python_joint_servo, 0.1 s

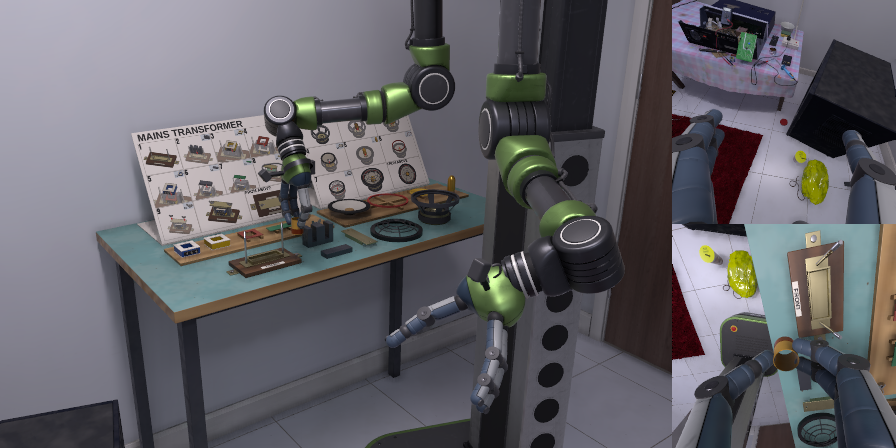R joints 8 -10 97 37 -101 70, 369 -192 125, 0 0 -100, 25 -97 0, 19, tips 0 -18 145, 12 18 146, -12 18 147. L joints 78 -3 85 64 -98 19, 347 559 191, 74 27 -61, 41 -91 10, 126, tips 0 75 145, 12 -74 147, -12 -74 147. Torso joints 841. Base. Camera 657 1242 659, -24 -91 -35, -97 26 -1
right.servo_j([0.133, -0.183, 1.692, 0.653, -1.766, 1.228])
right.gripper.move(0.019)
right.move_thumb(0.000, -0.018, 0.145)
right.move_index(0.012, 0.018, 0.146)
right.move_middle(-0.012, 0.018, 0.147)
left.servo_j([1.368, -0.060, 1.491, 1.126, -1.713, 0.325])
left.gripper.move(0.126)
left.move_thumb(0.000, 0.075, 0.145)
left.move_index(0.012, -0.074, 0.147)
left.move_middle(-0.012, -0.074, 0.147)
torso.move(0.841)
base.move(0.000, 0.000, 0.000)

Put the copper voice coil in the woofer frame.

right.gripper.move(0.004)
right.move_thumb(0.000, -0.010, 0.142)
right.move_index(0.012, 0.012, 0.144)
right.move_middle(-0.012, 0.009, 0.144)
base.move(0.000, 0.000, -0.015)
